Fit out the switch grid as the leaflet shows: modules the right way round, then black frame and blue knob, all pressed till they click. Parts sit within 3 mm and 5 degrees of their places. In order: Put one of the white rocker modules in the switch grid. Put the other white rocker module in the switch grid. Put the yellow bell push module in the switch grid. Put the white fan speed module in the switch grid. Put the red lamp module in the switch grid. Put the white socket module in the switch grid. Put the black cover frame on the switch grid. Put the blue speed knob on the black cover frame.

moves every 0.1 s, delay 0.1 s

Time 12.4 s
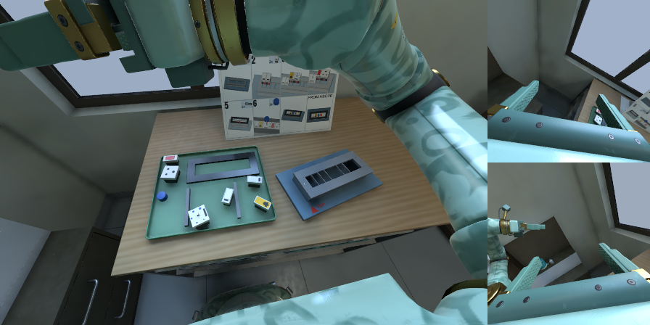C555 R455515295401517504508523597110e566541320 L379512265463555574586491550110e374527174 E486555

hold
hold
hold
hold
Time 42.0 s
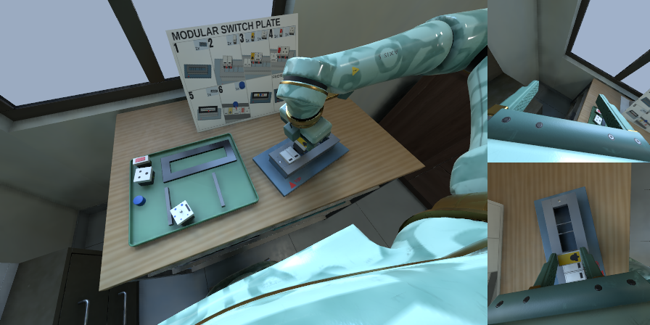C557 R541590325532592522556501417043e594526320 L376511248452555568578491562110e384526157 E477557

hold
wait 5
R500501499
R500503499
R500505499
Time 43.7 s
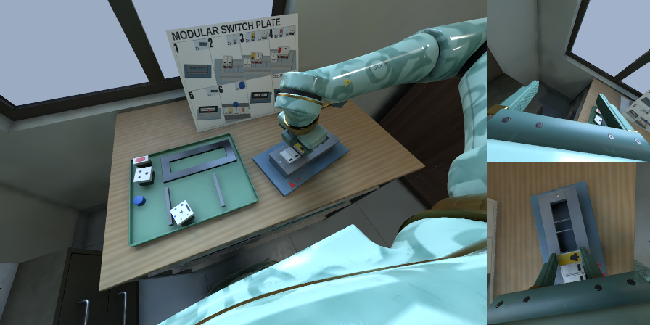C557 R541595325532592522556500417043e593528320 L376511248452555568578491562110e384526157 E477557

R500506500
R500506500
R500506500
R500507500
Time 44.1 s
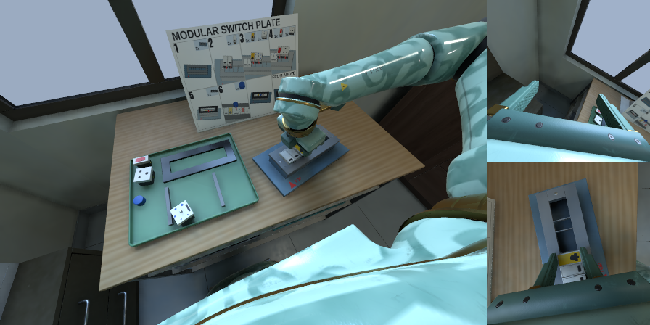C557 R541597325532592522556501417043e593529321 L376511248452555568578491562110e384526157 E477557

R500509500
R500510500
R500509500
R500500500
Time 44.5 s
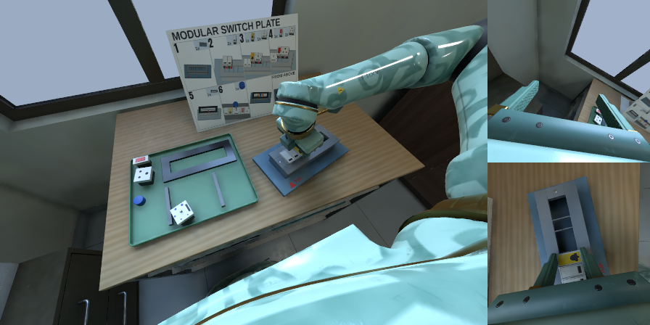C557 R541599325533592522556500417043e592530321 L376511248452555568578491562110e383526157 E477557

hold
hold
hold
hold
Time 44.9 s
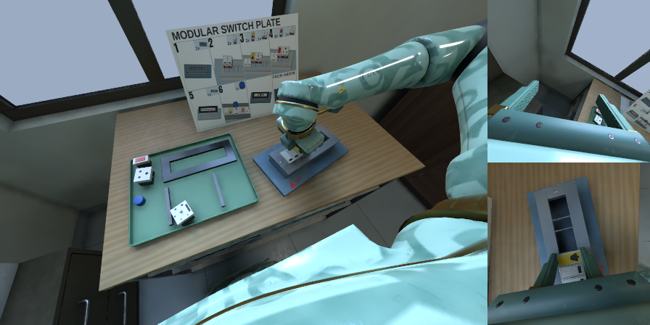C557 R541599325533592522556500417043e593530321 L376511248452555568578491562110e384526157 E477557

hold
R500500500500500500514
hold
hold
hold
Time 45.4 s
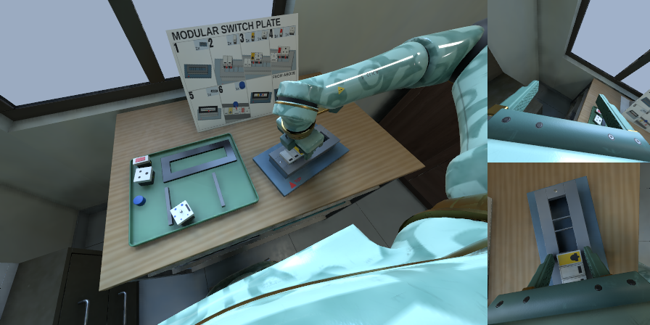C557 R541599325533592522556500417057e592530321 L376511248452555568578491562110e384526157 E477557

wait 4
R500499499
R501499499
hold
hold
hold
R497489498
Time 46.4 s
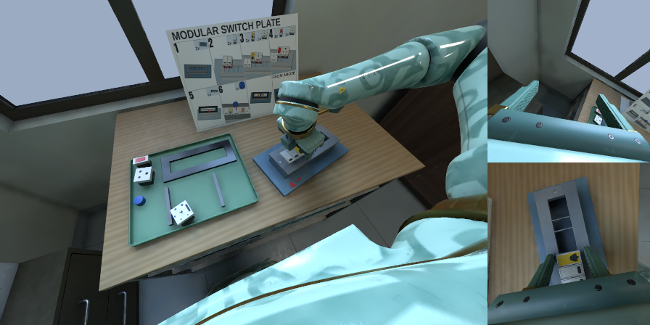C557 R541599325533592522556500417057e593530321 L376511248452555568578491562110e384526157 E477557

R493479495500499501500
R481475487499496503500
R469477480498493505500
R458486475494485511500
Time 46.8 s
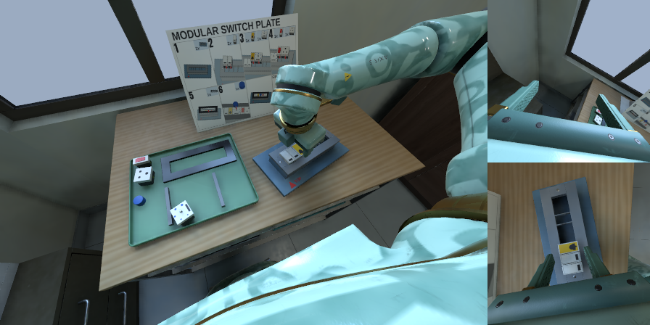C557 R535590321529593522559501419057e590527322 L376511248452555568578491562110e383526157 E477557

R452495472490477516500 L500500500
R453500471490470515500
R454501471492465512500
R453501471496463509500
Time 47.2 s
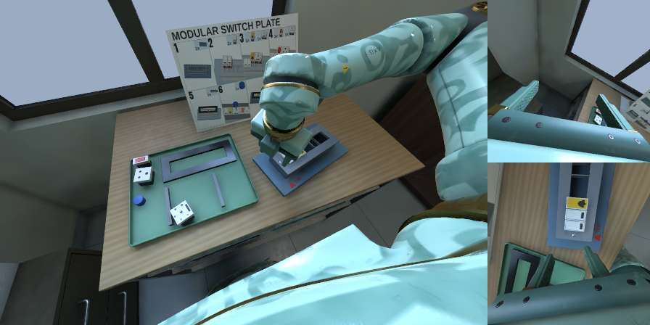C557 R516588310504599517583506445057e582529325 L376511248452555568578491562110e383526157 E477557

R452501471500462507500e459500510
R453501471504462504500
R454501472507463501500
R454500473511463500500
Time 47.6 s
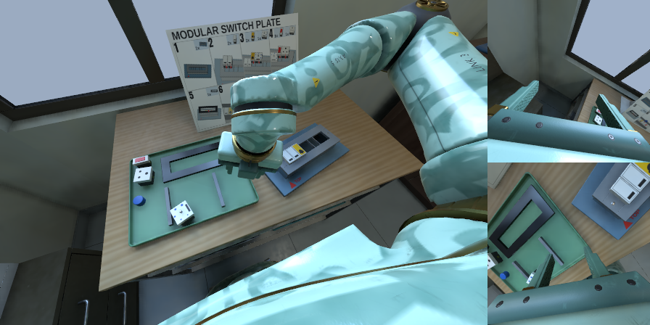C557 R498588299489598516599513489057e565529329 L376511248452555568578491562110e383526157 E477557

R454500474512464499500
R454500472511466497500
R454501471508469496500
R455502472505477496500
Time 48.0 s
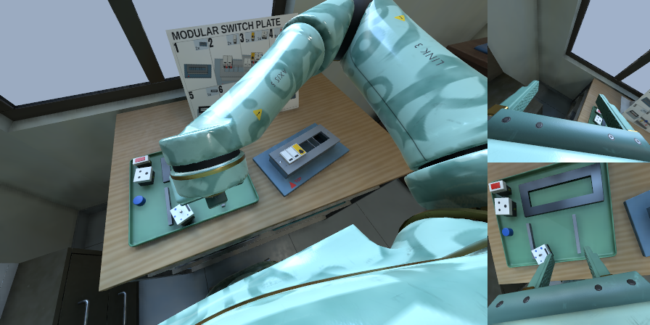C557 R477588286482595524588505546057e538524326 L376511248452555568578491562110e384526157 E477557

R459504475503485497500
R470508484501492499500
R482511493
R492508499
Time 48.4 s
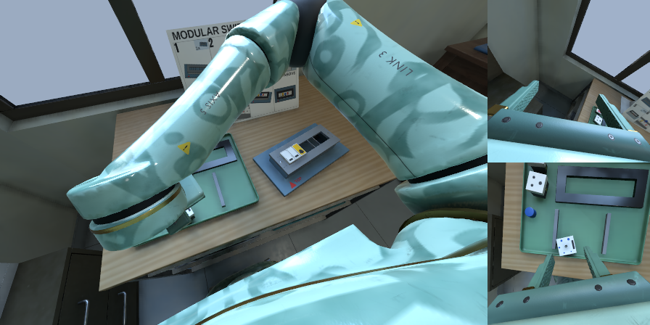C557 R462591278481595524578500563057e519522319 L376511248452555568578491562110e384526157 E477557

hold
hold
hold
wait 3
R499510501
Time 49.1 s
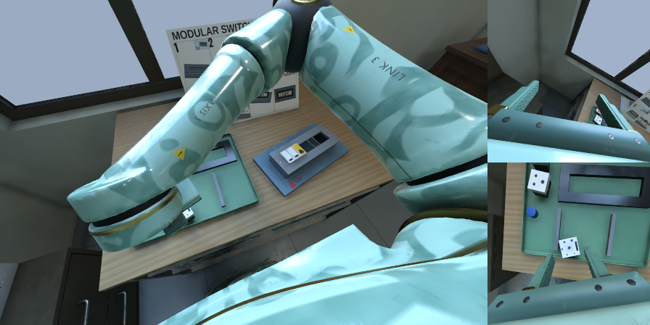C557 R460592278481595524578500563057e517524318 L376511248452555568578491562110e384526157 E477557

R497520503
R496525505
R496523505
R497519504
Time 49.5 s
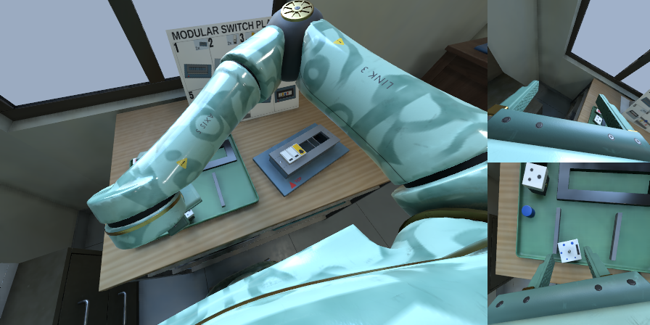C557 R459599279481595524578500563057e516528318 L376511248452555568578491562110e384526157 E477557

R498513502
R499507501
hold
R500499500
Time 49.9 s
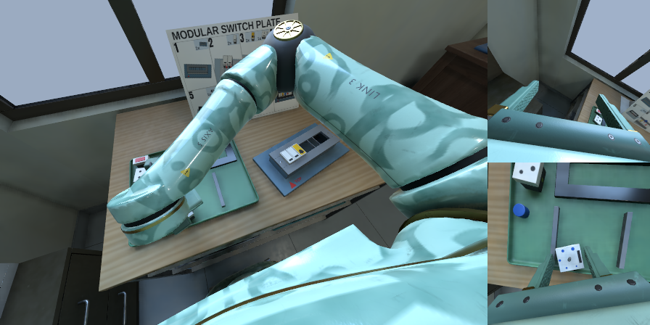C557 R458605280481595524578500563057e516533318 L376511248452555568578491562110e384526157 E477557

R500499500500500500460
R500499500500500500460
R500500500500500500460
R500500499500500500490
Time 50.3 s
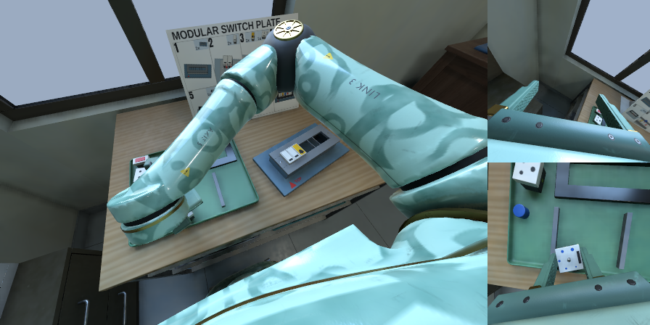C557 R458605280481595524578500563043e516533318 L376511248452555568578491562110e384526157 E477557

R501500499500500500490
R500500500500500500490
hold
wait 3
R501489499
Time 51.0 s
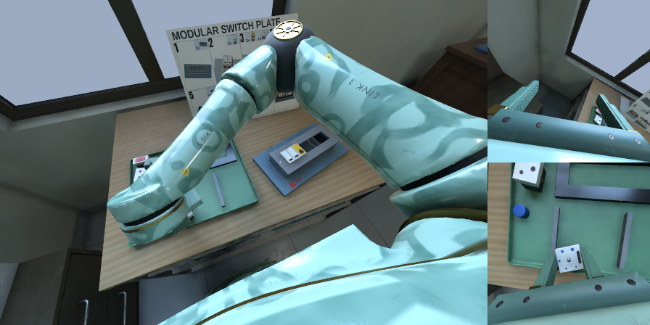C557 R458605280481595524578500563043e516533318 L376511248452555568578491562110e384526157 E477557

R502476499
R503463500
R505456502500501500500
R517459509499504501500
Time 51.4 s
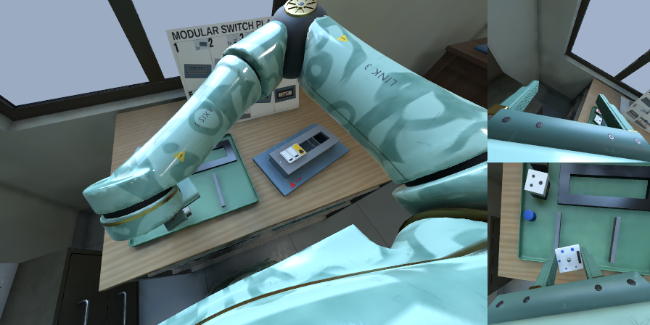C557 R459594280480595524578500563043e517527319 L376511248452555568578491562110e384526157 E477557

R530468516498508502500
R540482522497515502500
R546493526496521501500
R549499528495527499500
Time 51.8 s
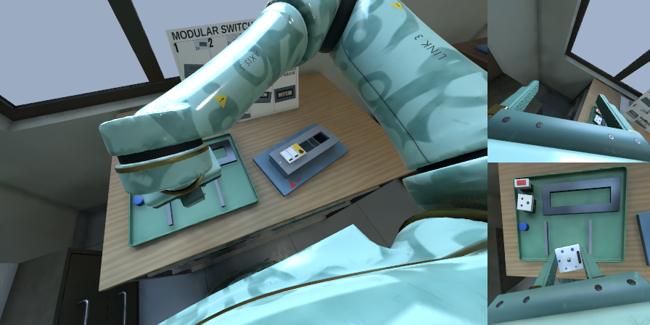C557 R472582288481595523587505549043e531519324 L376511248452555568578491562110e384526157 E477557

R550501527495532497500
R550501527496534496500
R550501527496534495500
R550501526498534494500
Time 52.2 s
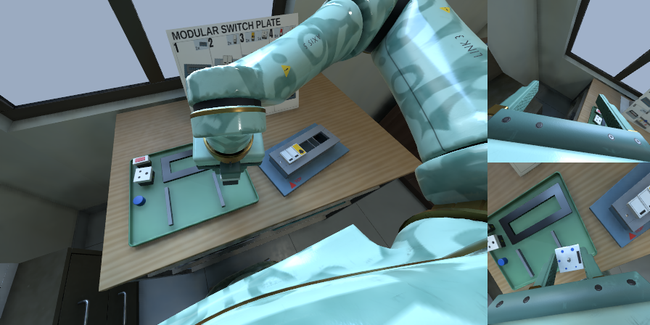C557 R493582299494597522600504506043e552522328 L376511248452555568578491562110e384526157 E477557

R551501527499535494500e544496495
R550500526501534494500e543496493
R551500526502534494500
R551500527504534495500
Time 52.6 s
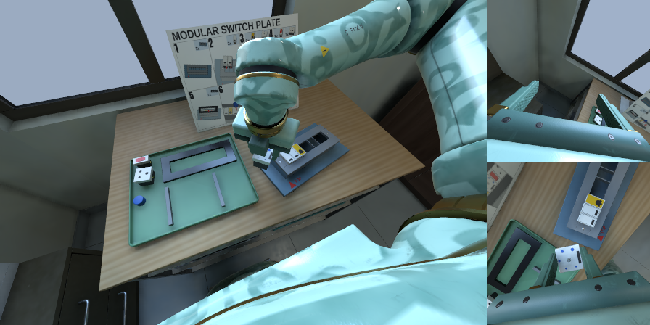C557 R514583311512597519590497457043e572522327 L376511248452555568578491562110e384526157 E477557

R549500526505532496500
R549500526505527498500
R548501526505521500500
R544506524504514500500
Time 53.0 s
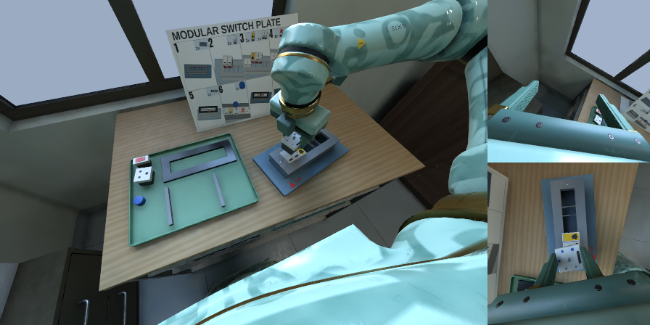C557 R535583322523596517564498424043e591523321 L376511248452555568578491562110e384526157 E477557

R537512520502507500500
R523516512501503500500
R510517505
R502510501
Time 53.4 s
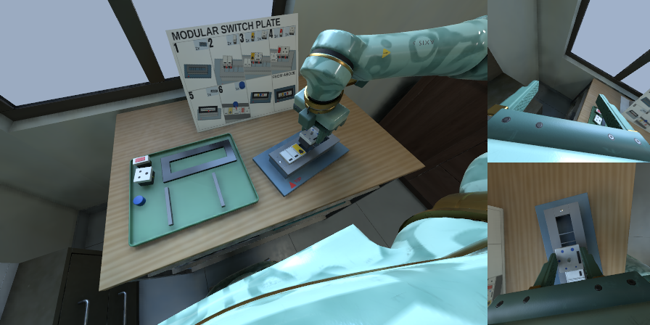C557 R547587329524596517557500418043e605527312 L376511248452555568578491562110e383526157 E477557

R500504500
R501500500
hold
hold
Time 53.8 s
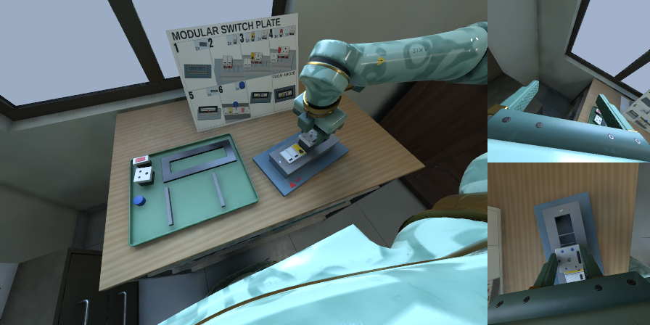C557 R547590329524595517556500417043e605528312 L376511248452555568578491562110e384526157 E477557

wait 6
R500501500
R501503500
R501505500500500499500
R501505500
R500505500
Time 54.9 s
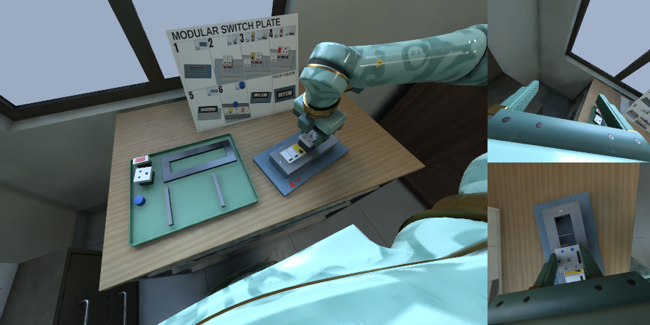C557 R548591330525595517556500417043e605529312 L376511248452555568578491562110e383526157 E477557

R500505500
R500505500
R501504500
R501504500
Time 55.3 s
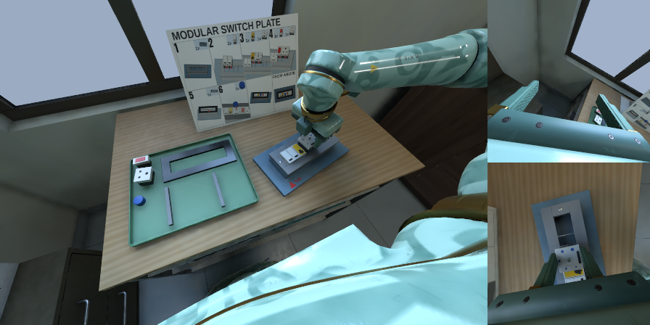C557 R548593330525595517556500417043e605530313 L376511248452555568578491562110e384526157 E477557

R500505500
R500505500
R500505500
R500505500
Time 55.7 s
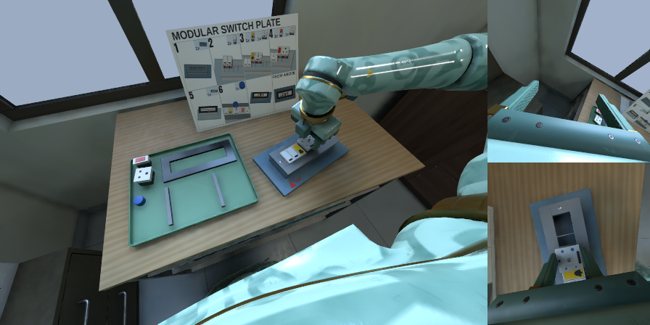C557 R548596330525595517557500418043e605531313 L376511248452555568578491562110e384526157 E477557

R500505499
R500505499
R500505499
R500504500
